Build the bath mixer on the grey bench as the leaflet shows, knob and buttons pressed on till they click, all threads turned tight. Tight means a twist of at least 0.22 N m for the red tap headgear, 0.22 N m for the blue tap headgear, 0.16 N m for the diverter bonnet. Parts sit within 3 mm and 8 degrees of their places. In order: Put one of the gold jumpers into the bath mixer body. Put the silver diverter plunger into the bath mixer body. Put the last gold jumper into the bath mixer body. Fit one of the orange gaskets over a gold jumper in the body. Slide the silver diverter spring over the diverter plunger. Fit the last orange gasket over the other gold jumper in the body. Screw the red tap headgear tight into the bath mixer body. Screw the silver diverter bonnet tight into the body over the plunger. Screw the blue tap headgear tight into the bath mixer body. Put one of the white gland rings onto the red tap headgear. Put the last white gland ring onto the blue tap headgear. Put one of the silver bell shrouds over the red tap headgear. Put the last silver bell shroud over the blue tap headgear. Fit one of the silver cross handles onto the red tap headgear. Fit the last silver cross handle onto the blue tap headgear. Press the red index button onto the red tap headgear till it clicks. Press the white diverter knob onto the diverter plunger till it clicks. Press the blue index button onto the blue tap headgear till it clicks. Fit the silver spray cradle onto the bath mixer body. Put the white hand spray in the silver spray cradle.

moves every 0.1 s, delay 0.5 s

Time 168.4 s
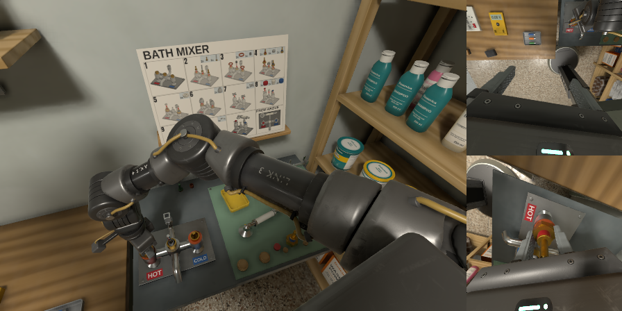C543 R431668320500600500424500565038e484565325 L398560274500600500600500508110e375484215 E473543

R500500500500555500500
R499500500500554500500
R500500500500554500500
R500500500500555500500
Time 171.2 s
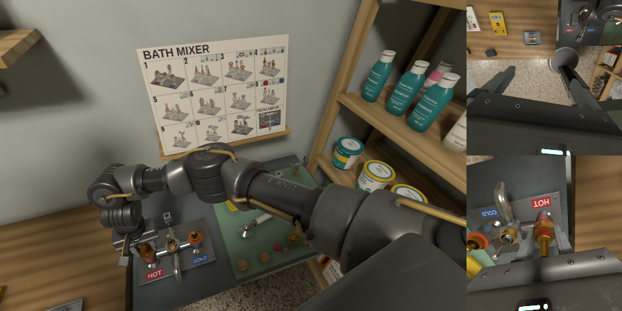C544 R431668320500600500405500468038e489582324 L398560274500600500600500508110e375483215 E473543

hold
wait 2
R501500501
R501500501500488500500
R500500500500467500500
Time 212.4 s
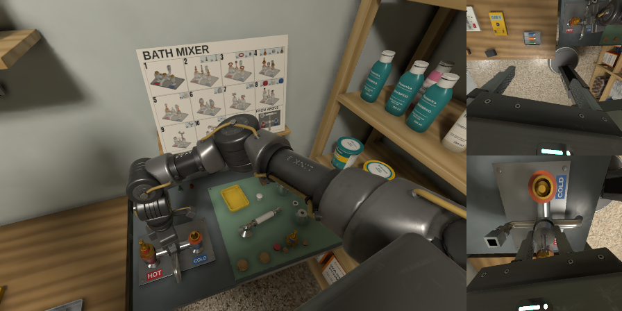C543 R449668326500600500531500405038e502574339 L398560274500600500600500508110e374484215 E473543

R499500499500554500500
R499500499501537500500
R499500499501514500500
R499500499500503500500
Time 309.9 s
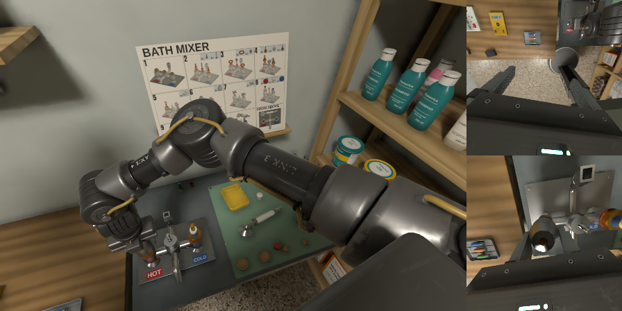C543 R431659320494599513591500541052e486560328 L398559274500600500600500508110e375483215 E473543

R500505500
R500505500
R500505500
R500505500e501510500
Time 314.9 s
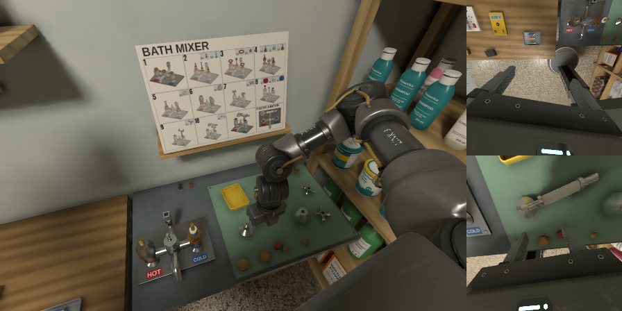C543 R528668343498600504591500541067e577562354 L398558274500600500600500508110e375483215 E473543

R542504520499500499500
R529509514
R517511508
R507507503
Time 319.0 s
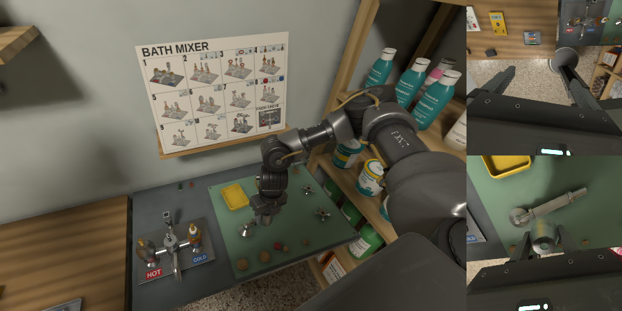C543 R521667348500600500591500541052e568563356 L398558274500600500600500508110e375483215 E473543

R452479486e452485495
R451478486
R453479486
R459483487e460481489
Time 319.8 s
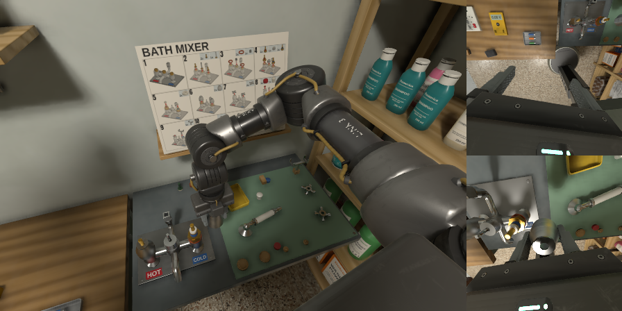C543 R479648336500600500591500541052e528553354 L398559274500600500600500508110e375483215 E473543

R500516500
R500515500
R501515499
R500514500
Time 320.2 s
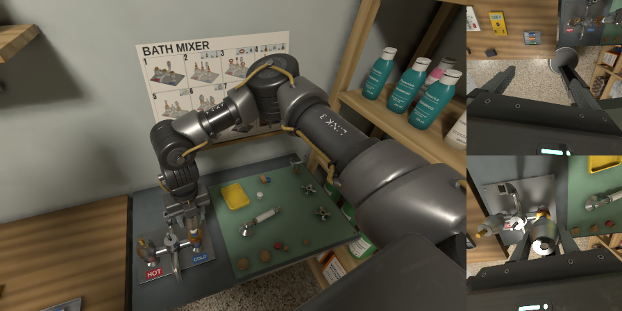C543 R467646332501600500591500541052e518550351 L398558274500600500600500508110e376483215 E473543

R500513500e500515499
R501508500
R501503500
hold
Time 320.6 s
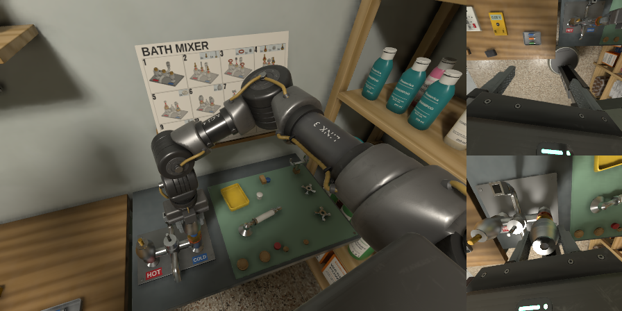C544 R467654332500600500591500541052e517555350 L398558274500600500600500508110e375483215 E473543

hold
hold
hold
hold
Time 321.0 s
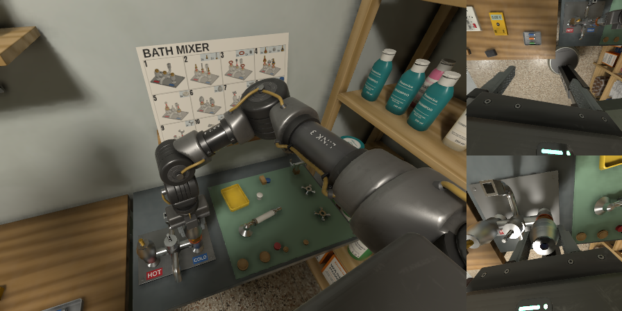C543 R467658332500600500591500541052e517560350 L398559274500600500600500508110e375483215 E473543

hold
hold
R500501500
R500503500
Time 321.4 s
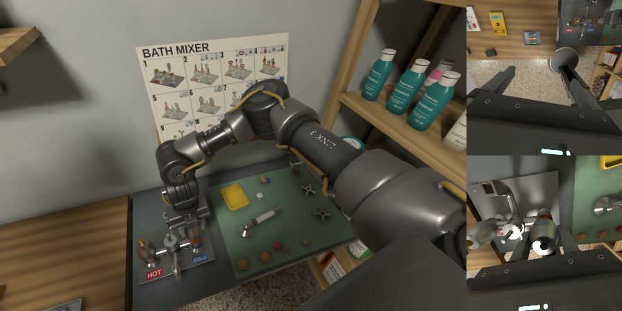C543 R467658332500600500591500541052e517560350 L398559274500600500600500508110e375483215 E473543

R500504500
R501505500
R501506500
R500505501
R500505500
R500505500
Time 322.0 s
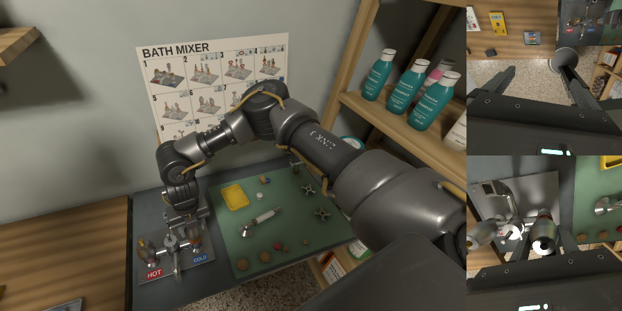C543 R467659332500600500591500541052e517561350 L398559274500600500600500508110e375483215 E473543

R500505500
R500505500
R500505500
R500505500
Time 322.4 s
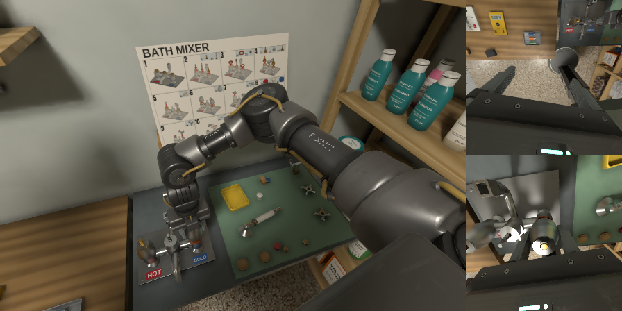C543 R467661332500600500591500541052e517563349 L398559274500600500600500508110e375483215 E473543

R500505500
R500505500
R500505500
R500505500
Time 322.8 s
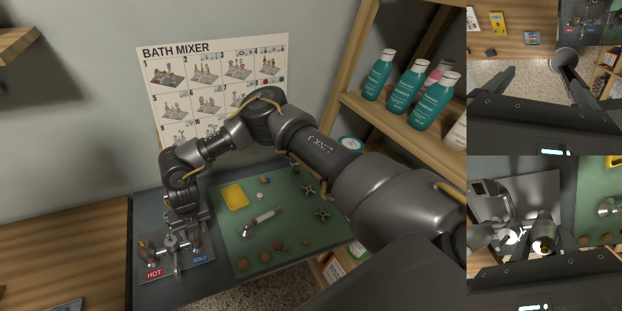C543 R467664332500600500591500541052e517564349 L398559274500600500600500508110e375483215 E473543

R500504500
hold
hold
R500501500500500500515
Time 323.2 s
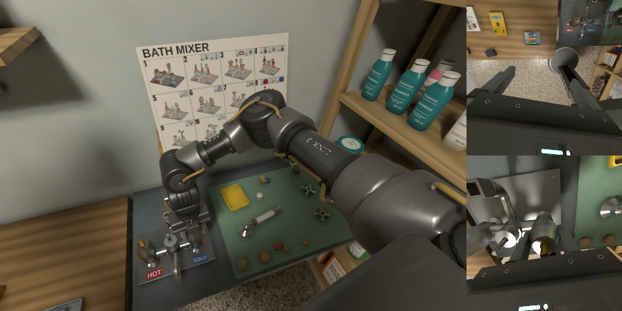C543 R467666332500600500591500541052e516566349 L398559274500600500600500508110e375483215 E473543

hold
hold
hold
R504500493
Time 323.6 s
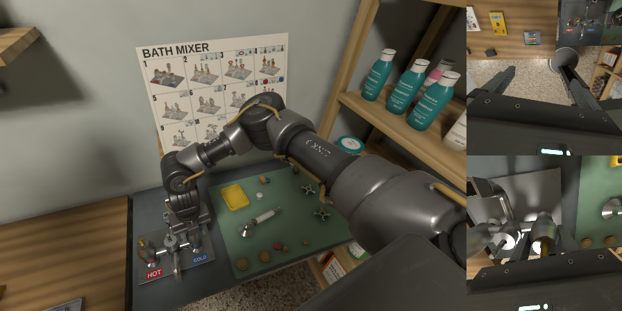C543 R467667332500600500591500541052e516567349 L398559274500600500600500508110e375483215 E473543

R509500480
R520500472
R534501473
R544501487500497500500
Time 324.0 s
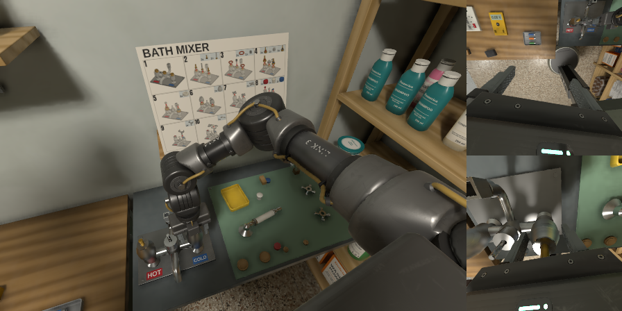C543 R467668332500600500591500541067e516567348 L398559274500600500600500508110e375483215 E473543

R548502509500492500500e540495514
R548503525500489500509
R547502533499490500500
R545502534499492499500
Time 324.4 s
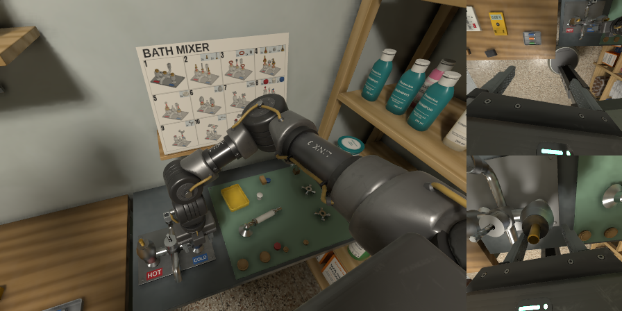C543 R478668322500600500591500542067e521569350 L398559274500600500600500508110e375483215 E473543

R545502534500492499500
R545502534500492500500
R546501534500493500500e549490499
R546502534500493500500e545491496
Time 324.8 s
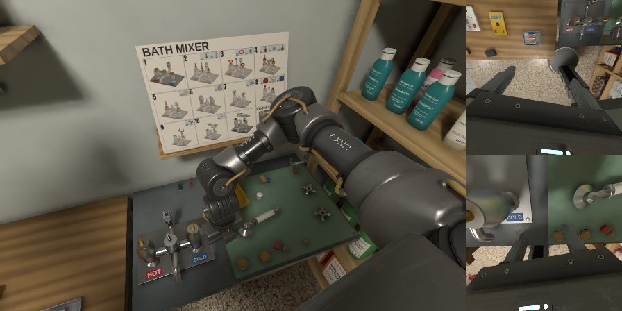C544 R498668332500600500584500554075e541566356 L398558274500600500600500508110e375483215 E473543

R545502535500492500500e543493494
R544502534500492500500e543499491
R545502534500492500500e542502489
R545502533500493500500e536498489
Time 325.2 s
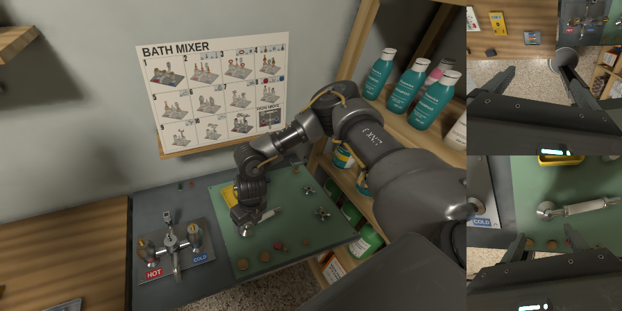C543 R515669345500600500578500562076e563563357 L398559274500600500600500508110e375483215 E473543

R545502534501493500500e529497490
R545501535501492500500e527501489
R545502534500492500500e521504491
R545502534500493499500
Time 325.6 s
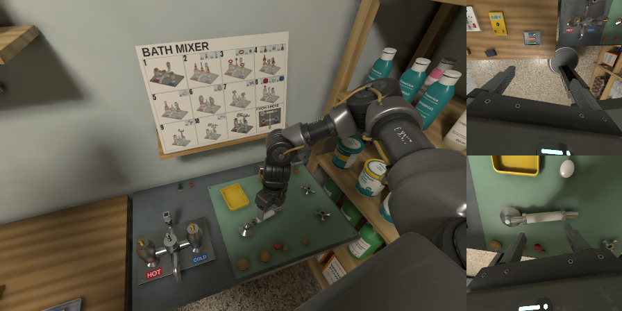C543 R534670360500600499571500571076e581562353 L398559274500600500600500508110e375483215 E473543

R545502534501492499500
R544502534501492500500
R542502532500493500500
R535504526500494500500
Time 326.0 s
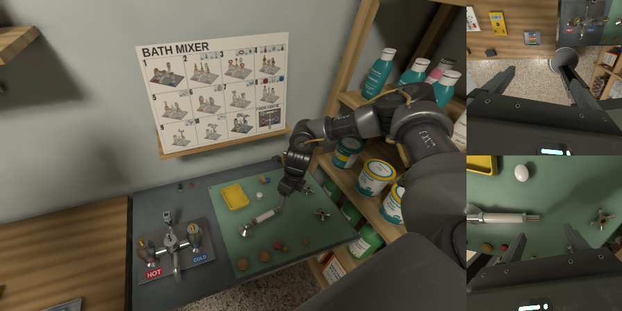C543 R554671375500600500562501578076e593562349 L398559274500600500600500508110e375483215 E473543

R521509517500496500500
R510510508e496513500
R503505503
R501501500501500499500
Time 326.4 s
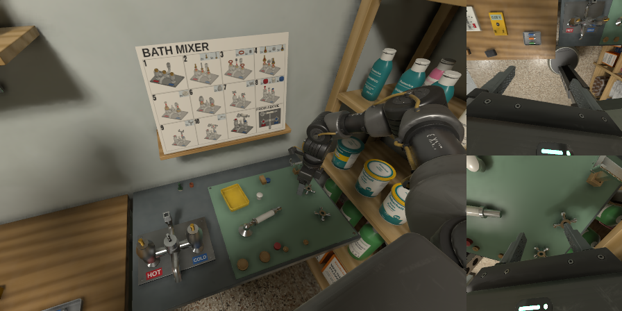C543 R573672390500600500553500585076e595563348 L398559274500600500600500508110e375483215 E473543

hold
hold
hold
R500500500
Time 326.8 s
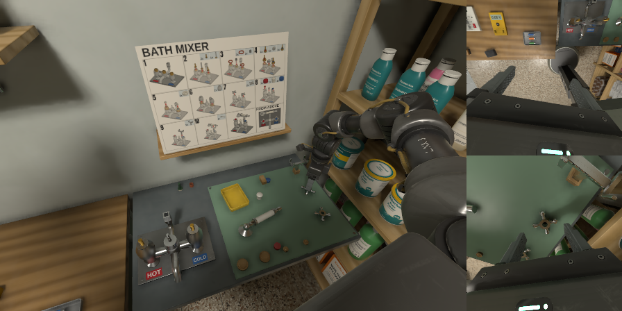C544 R579675394500600499550501586076e593567348 L398559274500600500600500508110e375483215 E473543

hold
hold
R500510500
R499520501
R499524501500499500500
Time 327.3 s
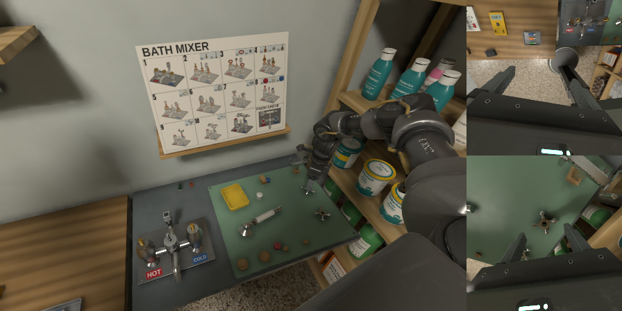C543 R579675395500600500550500587076e593566348 L398558274500600500600500508110e375483215 E473543

R500521501
R501518500
R500514499
R500508499
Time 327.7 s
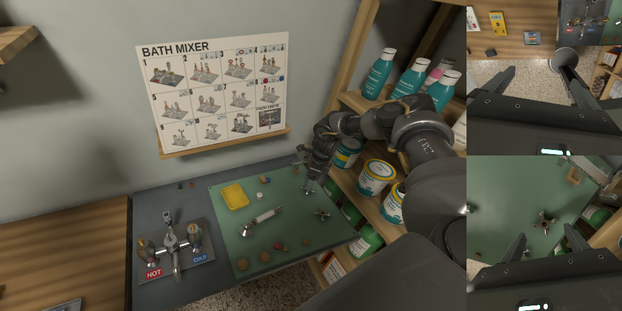C543 R579679395500600500550500587076e591570349 L398558274500600500600500508110e375483215 E473543

hold
hold
R500500500500500500475
hold
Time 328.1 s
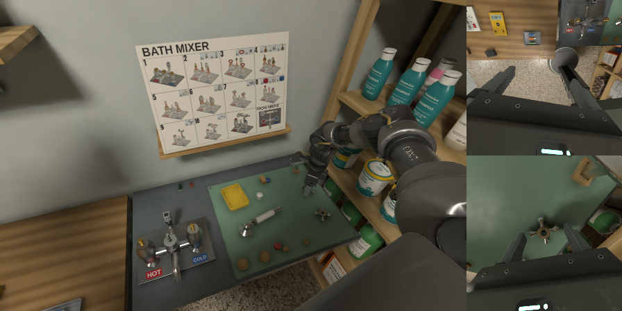C544 R579687395500600500549500587076e587576348 L398559274500600500600500508110e375483215 E473543

R500500500
hold
hold
hold
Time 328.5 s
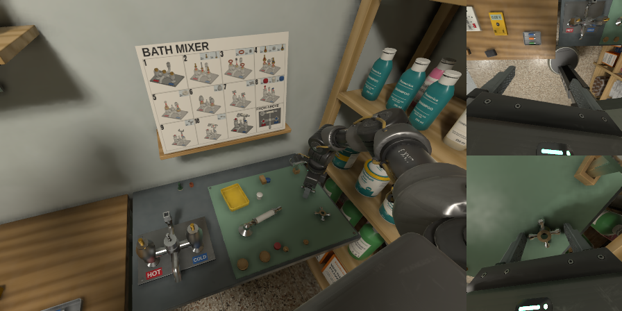C543 R579688395500600500549500587070e587576349 L398559274500600500600500508110e375483215 E473543

R502487494
R503473488
R501462480
R495458473500501501500
R479463471499504501500
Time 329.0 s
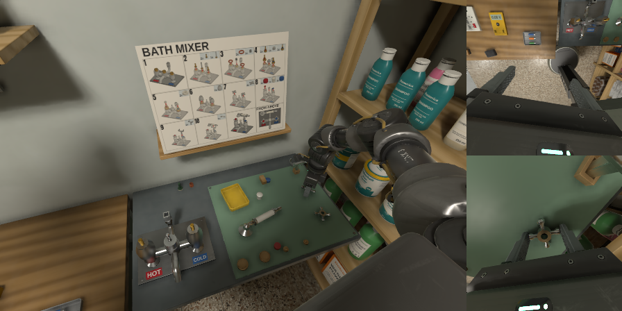C543 R579688395500600500549500587061e587576349 L398558274500600500600500508110e375483215 E473543

R464472472499506500500
R453481475499507499500e493490505
R448486478499507500500e484492510
R448489479499507500500
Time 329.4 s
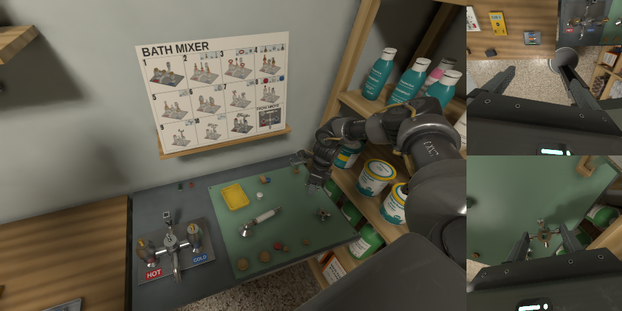C544 R578674387500600501550499587061e601564344 L398558274500600500600500508110e375483215 E473543

R449489478500507500500
R449488477500507500500
R450488478500507500500
R449488478499507500500
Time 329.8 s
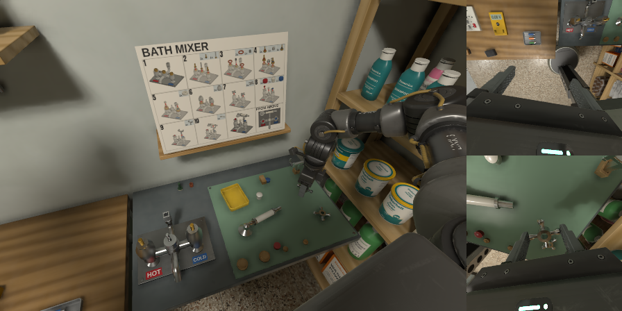C543 R561664376500600500558500581061e600559346 L398559274500600500600500508110e375483215 E473543

R448489478499507500500
R448489478500507500500e459497512
R450489478500507500500e457497510
R450488479500507501500e456496508
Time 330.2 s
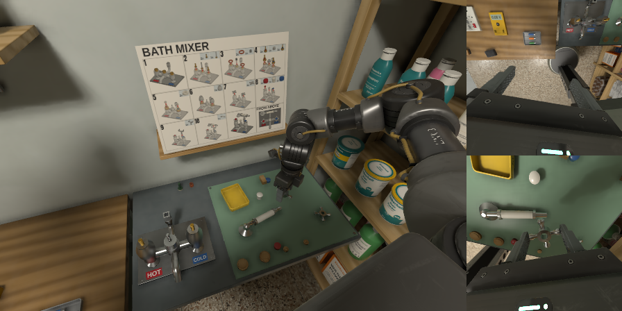C543 R539659367500600501566499575061e588559351 L398558274500600500600500508110e375483215 E473543

R450488478500507501500
R450488478500507500500e447490504
R449488479500507500500e444485501
R450488479500507500500e446489498
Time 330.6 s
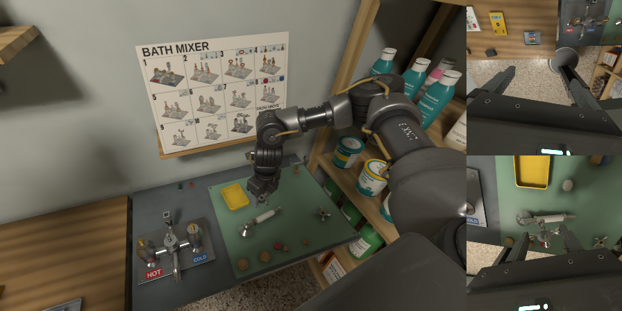C544 R514654356500600500575500566061e571559356 L398559274500600500600500508110e375483215 E473543

R448488478500507500500e447493494
R450489478500507500500e447488490
R450488478500507501500e447484486
R450488479500507501500e451489484
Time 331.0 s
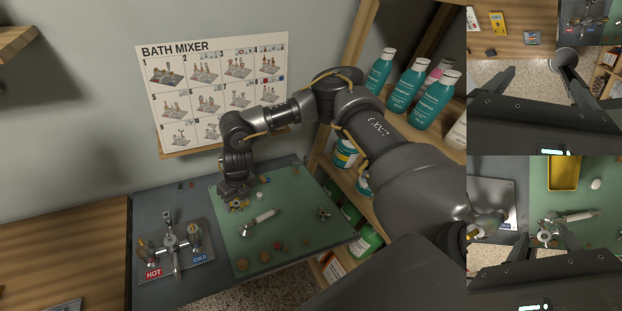C544 R492649346500600500581500558061e549554358 L398558274500600500600500508110e375483215 E473543

R449488478500507500500e448486479
R450489478500507500500e450487476
R449487479500507501500
R451490478500509501500
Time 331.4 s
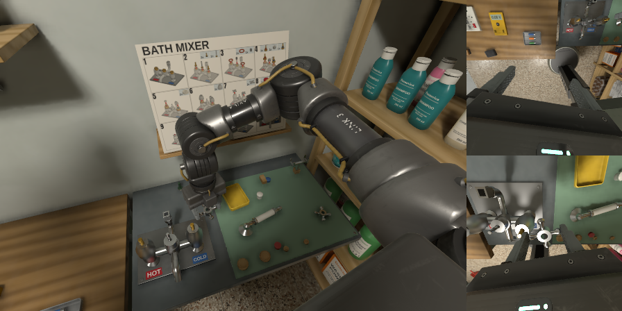C544 R473645338500600500586500550061e526549353 L398559274500600500600500508110e375483215 E473543

R454494480500509500500
R459505482500506500500
R468516486
R481522492
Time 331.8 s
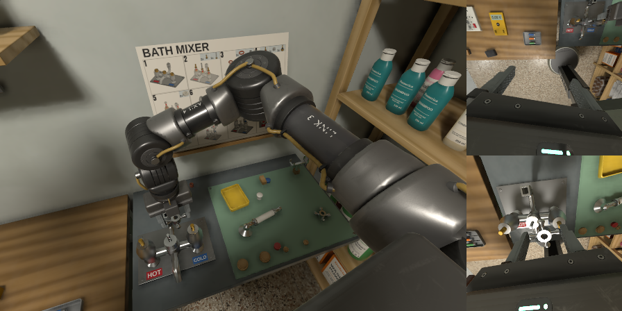C543 R451640329500600500591500541061e505545343 L398559274500600500600500508110e375483215 E473543

R492523497
R498514500
hold
hold
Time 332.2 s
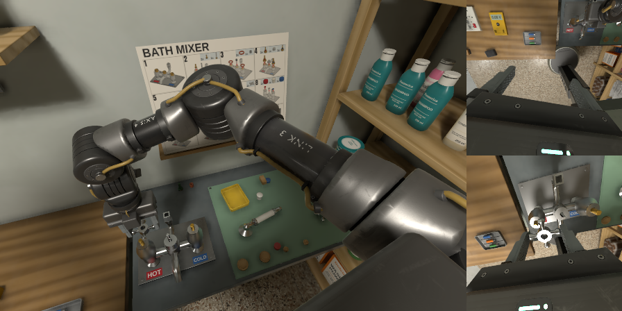C543 R434642321501600500595500532061e489549332 L398559274500600500600500508110e375483215 E473543

hold
hold
hold
hold
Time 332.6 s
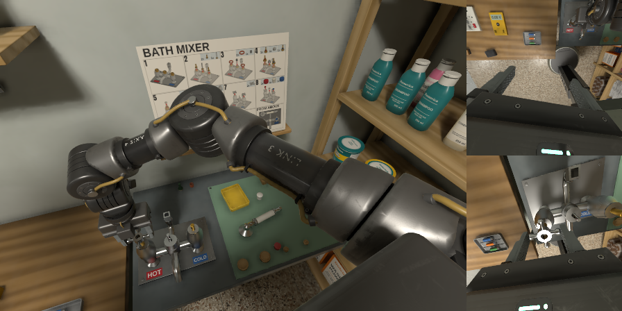C544 R431648320500600500595500532061e486554329 L398559274500600500600500508110e375483215 E473543

R501500500
hold
hold
hold
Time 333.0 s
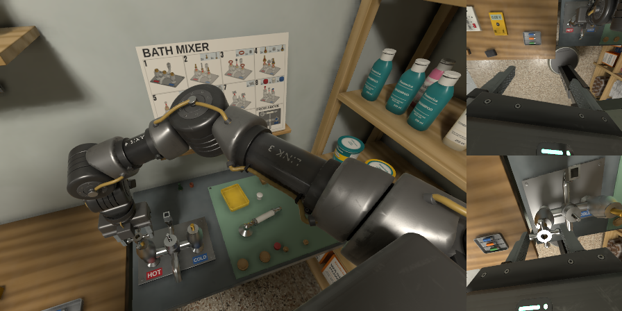C543 R431648320500600500595500532061e486554329 L398559274500600500600500508110e375483215 E473543

hold
R500501501
R500503501
R501505500
R501505500
R500505500
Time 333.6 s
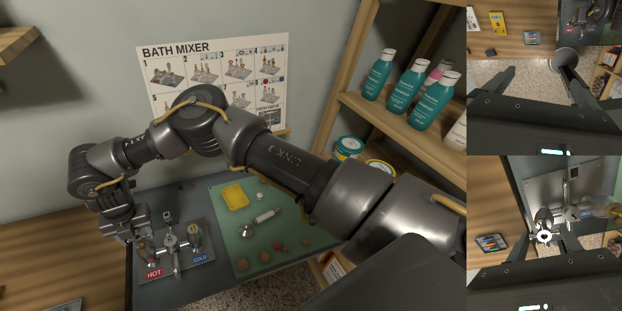C543 R431648320500600500595500532061e486554329 L398559274500600500600500508110e375483215 E473543

R500505500
R500505500
R500505500
R500505500
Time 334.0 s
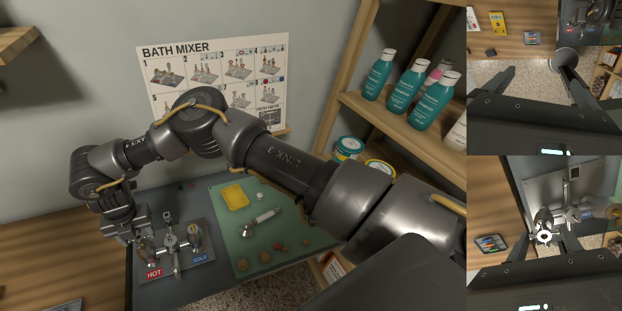C543 R431650320500600500595500532061e486555329 L398559274500600500600500508110e375483215 E473543

R501505500
R501505500
R500506500
R500506500
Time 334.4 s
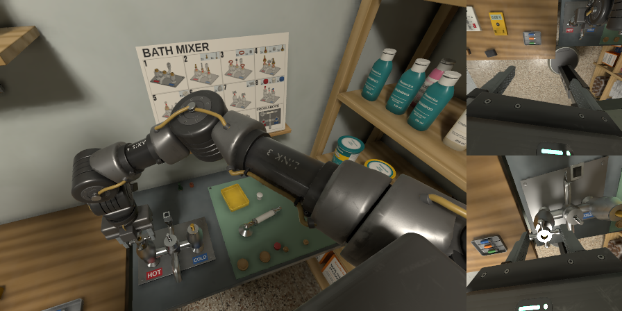C543 R431652320500600500595500532061e486557329 L398559274500600500600500508110e375483215 E473543

R500505500
R500503500
hold
hold
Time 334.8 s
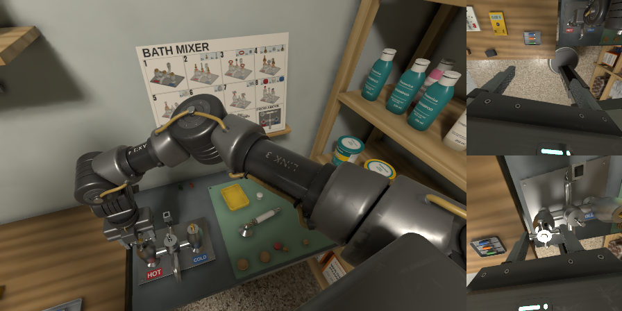C543 R431654320500600500595500532061e486558328 L398559274500600500600500508110e375483215 E473543

hold
R500502500500500500515
hold
hold
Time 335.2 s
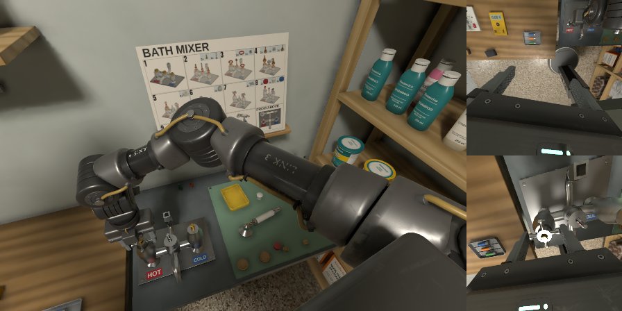C543 R431656320500600500595500532061e485559328 L398559274500600500600500508110e375483215 E473543

hold
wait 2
R503499493
R508499481
R518501471
